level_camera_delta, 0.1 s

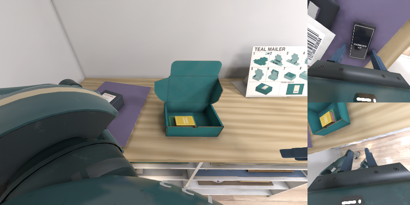R 368 307 143, -25 89 38, 96 28 -2, 36. L -297 449 349, -1 100 1, 7 1 -100, 72. Base. Head 47 41. Camera 475, 0 66 75, 100 0 0

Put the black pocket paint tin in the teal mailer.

R500500500 L500502500500500500500 B500500500
